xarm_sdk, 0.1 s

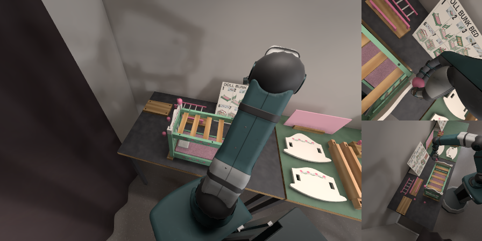R 319 -401 341, -48 37 -80, 63 -49 -61, 23, tips 15 29 124, 22 66 125, 4 67 125. Base. Camera 9 138 895, 57 -29 -77, -45 -89 0
arm.set_servo_cartesian([319.4, -400.6, 340.6, -142.7, -0.1, 52.2])
arm.set_gripper_position(203)
arm.move_thumb(15.0, 28.6, 124.3)
arm.move_index(21.6, 66.5, 125.1)
arm.move_middle(3.8, 66.6, 125.5)
base.move(0.0, 0.0, 0.0)

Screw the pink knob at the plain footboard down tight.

arm.set_servo_cartesian([318.1, -401.4, 340.5, -142.8, -0.1, 21.7])
arm.set_gripper_position(68)
arm.move_thumb(17.0, 44.1, 120.3)
arm.move_index(20.7, 57.0, 123.1)
arm.move_middle(3.8, 60.7, 123.5)
